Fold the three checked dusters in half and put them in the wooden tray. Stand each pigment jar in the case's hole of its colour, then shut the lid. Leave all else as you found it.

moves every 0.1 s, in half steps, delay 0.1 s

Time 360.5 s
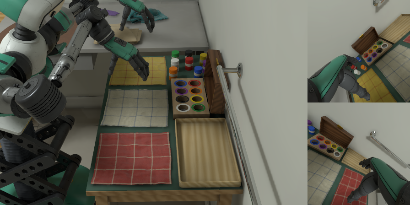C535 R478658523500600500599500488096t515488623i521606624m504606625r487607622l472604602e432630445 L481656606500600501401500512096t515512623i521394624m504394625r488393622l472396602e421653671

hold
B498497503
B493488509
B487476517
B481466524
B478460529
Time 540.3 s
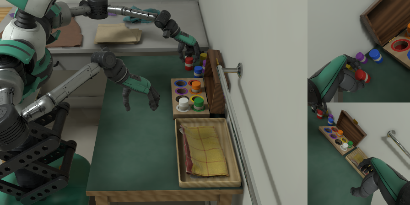C535 R488680510500600500596500527063t515508624i521586625m504586625r487587622l473589609e405651445 L537708638509600499400509505032t515478624i524431625m506431626r490460566l478461559e433661677

Li500504500
Lt500495499i499501500m500503499
Lt501487498i499502499m500506498r500499498l501500499
Lr500500497l501500497
Lt501487498i499504499m500506498
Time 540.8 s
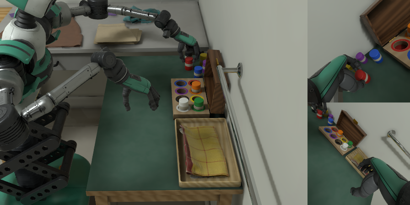C535 R487680510500600500596500527063t515508624i521586625m504586625r487587622l473589609e405651445 L537708638509600500400509505030t515477624i524432625m506431626r490460565l479461559e433661677

Lm500507497r500500497
Lr500500497l500500498
Li500505499l500500498
L500498500r500500497l500499498
L500494500
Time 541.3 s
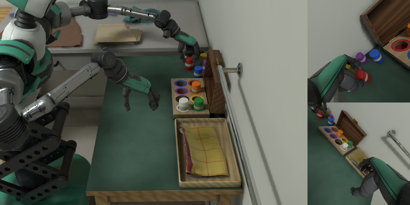C535 R487680510500600500596500527063t515508624i521586625m504586625r487587622l473589609e405651445 L537708638509600500400509505030t515476625i524432625m507431625r490460560l479460554e433661677

L497486499t500488497m499507498r500499497l500499498
L496474498e498484504
L495466499
L493466495m500507498r500499498l500499498
L491472489t501487497i499505499m500508498
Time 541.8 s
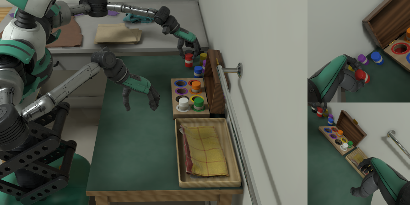C535 R487680510500600500596500527063t515508624i521586625m504586625r487587622l473589609e405651445 L536702638509600499400509505029t515476624i524432625m506431625r490459557l478459552e433659678

L491476473t501485496i499506498m500509497
L487480459t501483496i499507498m500510497r499498499
L485484446
L483488438
L485492435
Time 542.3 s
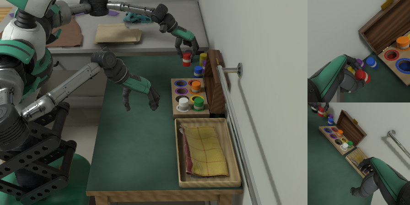C535 R487680510500600500596500527063t515508624i521586625m504586625r487587622l473589609e405651445 L533698627509600499401509505029t515476624i524433625m506432626r490457556l478458551e435658676

L489494437
L493496440e521494476
L494498441500498500500e522492474
L498498441500494500500
L501498442500494500500
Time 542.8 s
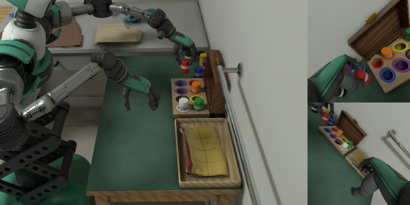C535 R488680510500600500596500527063t515508624i521586625m504586625r487587622l473589609e405651445 L532697611509600500400509503029t515476624i524433625m506432626r490457556l478458551e441657669

L504500444500494500500
L508500449
L519500457
L528502465
L530506476
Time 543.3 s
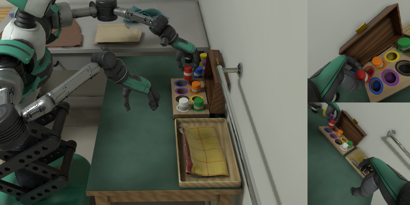C535 R487680510500600500596500527063t515508624i521586625m504586625r487587622l473589609e405651445 L536697598508600500400508500029t515476624i524433625m506432626r490457556l478458551e447657658

L527508487
L520508495
L514506496
hold
hold
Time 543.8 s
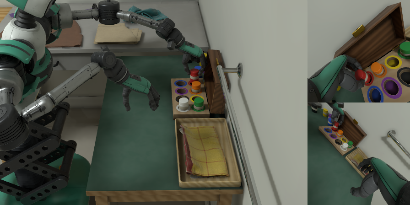C535 R488680510500600500596500527063t515508624i521586625m504586625r487587622l473589609e405651445 L541700596508600500400508501029t515476624i524433625m506432626r490457556l478458551e449658653

hold
L500500500
L502502499
L502508499
L500512500
L498512501
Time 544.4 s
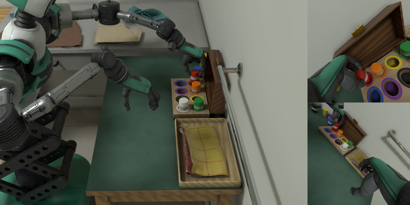C535 R488680510500600500596500527063t515508624i521586625m504586625r487587622l473589609e405651445 L541701596508600500400508501029t515476624i524433625m506432626r490457556l478458551e449659653

L498512501e500498500
L500514500
L500514500
L500514500
L500510500
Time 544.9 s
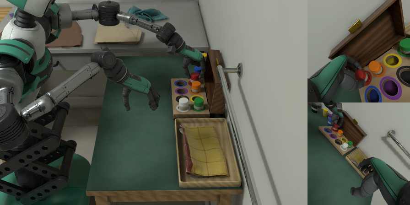C535 R487680510500600500596500527063t515508624i521586625m504586625r487587622l473589609e404650445 L541705596508600500400508501029t515476624i524433625m506432626r490457556l478458551e449660653

L500506500
hold
L498502501
hold
hold
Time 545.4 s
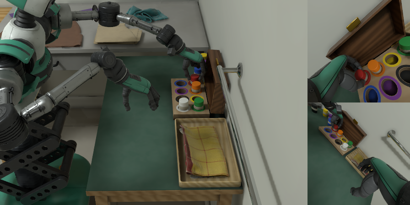C535 R487680510500600500596500527063t515508624i521586625m504586625r487587622l473589609e404650445 L541706596509600500400509501030t515476624i524432625m506431625r490457556l478458551e449660653

Lt500487497i499505499m500507497
Lt500496499i500502500m500503499
Lt500501500i500499500m500499500
Lt500501500i500499500m500499500
hold
Lt500501500i500499500
Lt500504500i500497500m500497500
Lt500504500i500496500m500496500
Lt500503500i500497500
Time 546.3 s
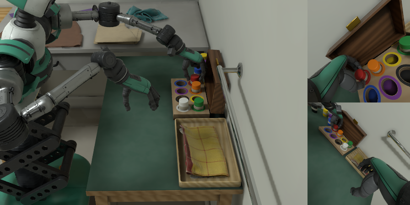C535 R488680510500600500596500527063t515508624i521586625m504586625r487587622l473589609e404650445 L541706596508600500400508501037t515480624i524428625m506427626r490457556l478458551e449660653

Lt500501500r500502504l500502504
Lt500502500i500497500m500498500r500501504l500501503
Li499497500m500497500r500502507l501502506
Lr500500504
Li500498500r500500504l500500503
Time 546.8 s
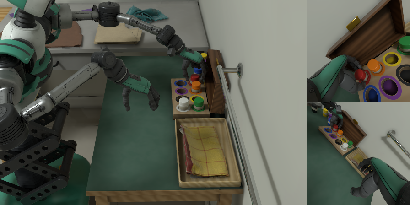C535 R488680510500600500596500527063t515508624i521586625m504586625r487587622l473589609e404650445 L541706596508600500400508501044t515483624i524424625m506423626r490459562l479461556e449660653

Li500499500r500500502l500500502
Lr500500502l500500502
L500498500
L500494500r500500502
L500486500t500501500i500499500r500501501
L500478500r500501501
L498476501
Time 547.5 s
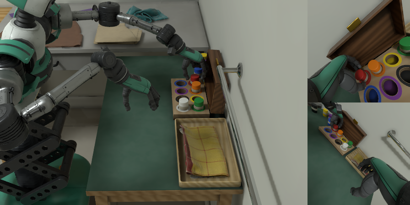C535 R488680510500600500596500527063t515508624i521586625m504586625r487587622l473589609e404650445 L541704596508600500400508501045t515483624i524423625m506423626r490459566l478461559e449659653

L498484501
hold
L500498500
hold
hold
L497492499
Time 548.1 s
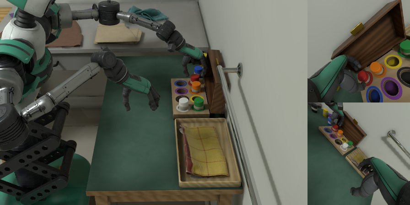C535 R488680510500600500596500527063t515508624i521586625m504586625r487587622l473589609e404650445 L541702596508600500400508501046t515484624i524423625m506423626r490460566l478461559e449659653

L494484501t500501500m500499500
L486480504
L476480507i500499500
L464484518500498500500t500501500m500499500
L458490527
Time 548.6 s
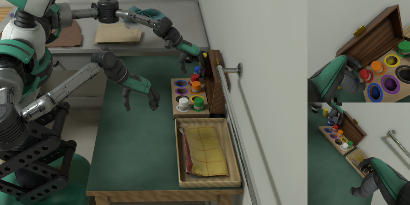C535 R488680510500600500596500527063t515508624i521586625m504586625r487587622l473589609e404650445 L536697598509600500400509500048t515484624i524422625m506422626r490460566l478461559e447657658

L469496539500498500500e479494543
L489500545500496500500
L501500553502494499500
L504502555501494497500
L507502552499496498500
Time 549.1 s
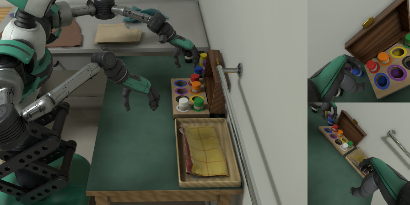C535 R488680510500600500596500527063t515508624i521586625m504586625r487587622l473589609e405651445 L533697610510599501401510496048t515485624i524422625m506421626r490460566l478461559e442657667

L514504543
L533504529500498500500
L550506517
L551508508
L542508501e518496471
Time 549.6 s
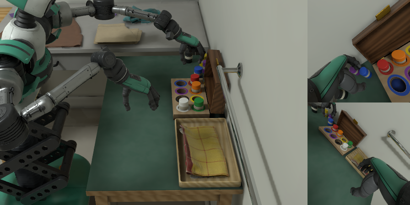C535 R488680510500600500596500527063t515508624i521586625m504586625r487587622l473589609e404651445 L542699617510599500401510495048t515485624i524422625m506421626r490460566l478461559e443658665

L529508497
L517504497
L506504499
hold
hold
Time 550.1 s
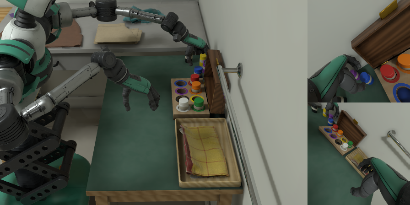C535 R488680510500600500596500527063t515508624i521586625m504586625r487587622l473589609e404651445 L546700617510599500401510495048t515485624i524422625m506421626r490460566l478461559e445658661

L500498500
L500500500
L500504500
L500510500
L501516502
L501522502t500499500m500501500
L500524500
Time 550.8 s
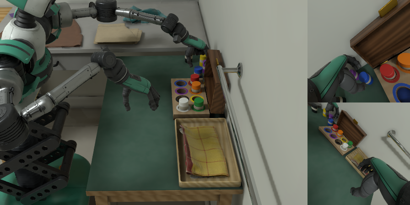C535 R487680510500600500596500527063t515508624i521586625m504586625r487587622l473589609e404651445 L546703617510599500401510495048t515485624i524422625m506421626r490460566l478461559e445659661

L500522500
L500518500
L500514500
L500508500
hold
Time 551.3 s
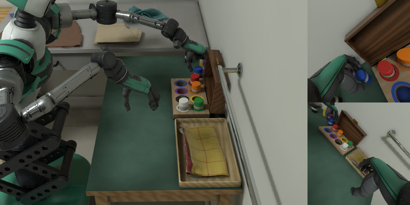C535 R488680510500600500596500527063t515508624i521586625m504586625r487587622l473589609e404651445 L546708617510599500401510495047t515484624i524422625m506422626r490460566l478461559e445661661

hold
Lt500497500i500503500m500503500
Lt500495500i500505500m500506500
hold
Lt500496500i500505500m500506500
Lt500496500i500504500m500506500
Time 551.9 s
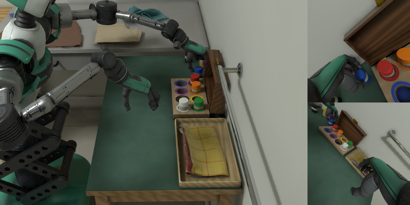C535 R488680510500600500596500527063t515508624i521586625m504586625r487587622l473589609e404651445 L546708617510599501401510495037t515479624i524427625m506428626r490460566l478461559e445661661

Lt500496500i500504500m500506500
Lt500499500i500504500m500506500
Lt500501500i500504500m500501499
Li500504500
Li500504500
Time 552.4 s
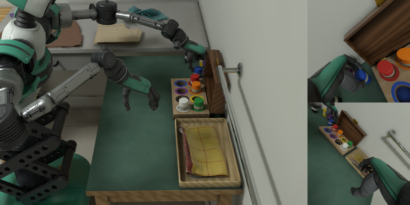C535 R488680510500600500596500527063t515508624i521586625m504586625r487587622l473589609e404651445 L547708617510599501401510495032t515480625i524433625m506432625r490460566l478461559e445661661

Li500502500
Lt501492498m500504499
Lt501486498i499504499m500506499r500500497l501500498
Lt501488498i499503499m500505499
Lt501488498i499505498m500505498r500500497l501499497
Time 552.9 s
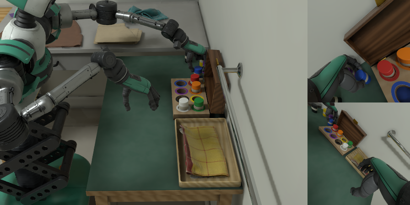C535 R487680510500600500596500527063t515508624i521586625m504586625r487587622l473589609e404651445 L546708617510599501401510495030t515478624i524433625m507433625r490460564l479461558e445661661

Lm499506498r500500497
Ll501500498
Lt500488498r500500497l500500498
Lr500500497l500500498
hold
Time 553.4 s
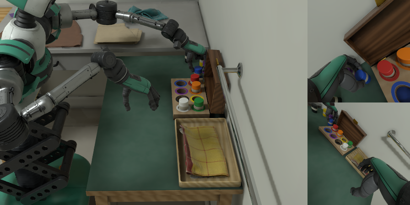C535 R487680510500600500596500527063t515508624i521586625m504586625r487587622l473589609e404651445 L547708617510599501401510495029t515477624i523433625m506433625r490460560l479460554e445661661

L498494501r500499497l500499498
L497488502
L494478501
L491472501r500499499l500499498
L484468500500504500500
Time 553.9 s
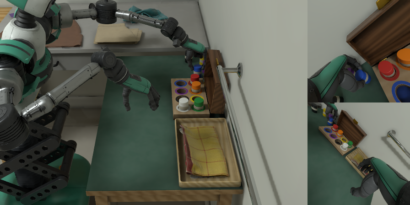C535 R488680510500600500596500527063t515508624i521586625m504586625r487587622l473589609e404651445 L545704617510599501401510495029t515477625i523433625m506433625r490459557l478459552e445660662

L476466502500508500500t500487497i499506499m500507498r500499499
L463468501500518500500t500485496i499507498r500499499
L455474498500528500500t500483496i499508498m500508497e473488541
L457482493500532500500e474490538
L463488492500534500500
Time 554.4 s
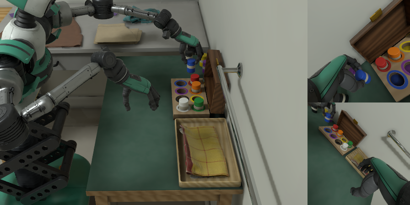C535 R487680510500600500596500527063t515508624i521586625m504586625r487587622l473589609e405651445 L536697617511599499401511513029t514477624i523434625m506433625r490458556l478458551e439657671

L471494487499532503500r499499500
L478496483499530503500
L480498477500530500500
L481498476500530500500
L482498473500528500500
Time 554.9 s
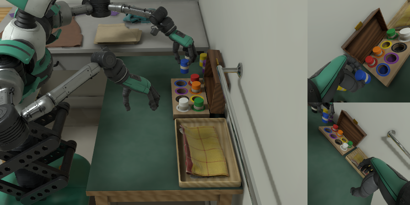C535 R487680510500600500596500527063t515508624i521586625m504586625r487587622l473589609e405651445 L530697612510599496409511540029t514477624i523434625m506433625r490457556l478458551e437658674

L484500472498528501500
L486500469498530501500
L491498468500530500500
L494498469500530500500
L495500471500530500500
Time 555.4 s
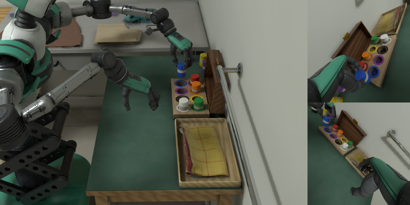C535 R488680510500600500596500527063t515508624i521586625m504586625r487587622l473589609e405651445 L527697604508599494423510563029t514477624i523434625m506433625r490457556l478458551e438660671

L496502473498530501500e512504481
L497504474498528501500e512502481
L499506478500520500500
L498508480500510500500
L499508487500504500500
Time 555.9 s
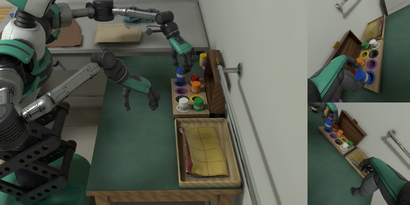C535 R488680510500600500596500527063t515508624i521586625m504586625r487587622l473589609e405651445 L527698597506599492437510577029t514477624i523434625m506433625r490457556l478458551e442661667

L499508494
hold
hold
hold
L501500497
L500504496
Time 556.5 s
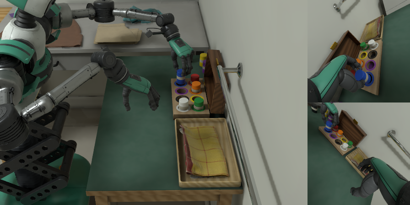C535 R488680510500600500596500527063t515508624i521586625m504586625r487587622l473589609e405651445 L527699596506599492437510577029t514477624i523434625m506433625r490457556l478458551e442662666

L500508496
L499510498
L500512500
L500512500
L500514500
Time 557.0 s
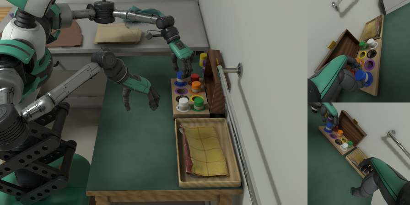C535 R488680510500600500596500527063t515508624i521586625m504586625r487587622l473589609e404651445 L527703596506599492437510577029t514477624i523434625m506433625r490457556l478458551e442663666

L500516500
L498514501
L498510501
L500506500
hold
